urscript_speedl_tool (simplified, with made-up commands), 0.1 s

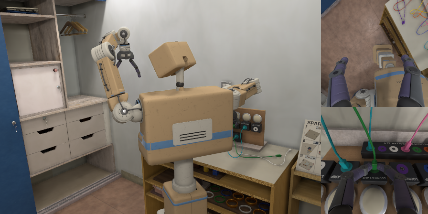R 508 582 1755, 32 87 38, -77 0 64, 7, tips 0 -12 145, 0 12 145. L -201 153 1430, -4 99 15, 95 -1 30, 126, tips 0 75 146, 0 -74 147. Base. Camera 741, -1 23 97, 100 5 0

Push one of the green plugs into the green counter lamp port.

right: speedl(in_tool([0.011, 0.005, 0.000, 0.00, 0.00, 0.00]), a=5)
right: rq_move(234)
right: set_thumb([0.000, -0.024, 0.001])
right: set_index([0.000, 0.023, 0.001])
left: speedl(in_tool([0.004, 0.012, -0.001, 0.00, 0.00, 0.00]), a=5)
left: rq_move(0)
left: set_thumb([0.000, 0.000, 0.000])
left: set_index([0.000, 0.000, 0.000])
set_base([0.000, 0.000, 0.00])
